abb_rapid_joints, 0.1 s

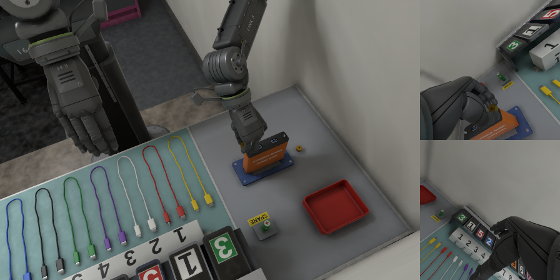R joints 137 5 -113 101 -84 67 -87, 468 75 379, 0 0 -100, 100 0 0, 81, tips 13 -10 103, 18 89 104, 3 90 105, -11 90 102, -24 88 86. L joints 63 76 -78 119 45 -61 63, 492 328 152, 0 0 -100, -99 -14 0, 10, tips 12 -25 104, 20 -46 105, 5 -48 106, -9 -35 47, -18 -35 43. Torso joints 783. Base. Camera 805 148 774, -50 16 -85, 39 92 -6
T_ROB_R: MoveAbsJ [136.9,4.9,-112.9,101.1,-83.9,66.7,-87.1], vmax, fine, tool0;
T_ROB_R: g_MoveTo 80.6;
T_ROB_R: Set_thumb [12.5,-10.3,103.3];
T_ROB_R: Set_index [17.8,89.0,104.3];
T_ROB_R: Set_middle [3.3,89.6,105.3];
T_ROB_R: Set_ring [-10.6,89.9,102.2];
T_ROB_R: Set_little [-23.7,87.8,85.8];
T_ROB_L: MoveAbsJ [63.3,75.8,-77.6,119.1,44.9,-60.9,62.7], vmax, fine, tool0;
T_ROB_L: g_MoveTo 9.9;
T_ROB_L: Set_thumb [12.2,-24.6,104.2];
T_ROB_L: Set_index [20.0,-46.4,105.4];
T_ROB_L: Set_middle [5.2,-47.8,105.6];
T_ROB_L: Set_ring [-8.6,-34.9,47.4];
T_ROB_L: Set_little [-18.0,-34.7,42.9];
Set_torso [782.7];
Set_base [0.0,0.0,0.0];

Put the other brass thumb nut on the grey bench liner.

T_ROB_R: MoveAbsJ [136.9,4.9,-112.9,100.9,-83.8,66.7,-87.3], vmax, fine, tool0;
T_ROB_L: MoveAbsJ [63.3,68.7,-82.0,120.2,36.2,-69.3,78.0], vmax, fine, tool0;
T_ROB_L: g_MoveTo 0.0;
T_ROB_L: Set_thumb [12.7,-33.2,102.0];
T_ROB_L: Set_index [19.0,-42.1,104.0];
T_ROB_L: Set_middle [4.9,-42.6,103.4];
T_ROB_L: Set_ring [-8.8,-35.2,47.1];
T_ROB_L: Set_little [-17.7,-34.7,42.8];
Set_torso [781.8];
Set_base [0.0,-0.1,0.0];
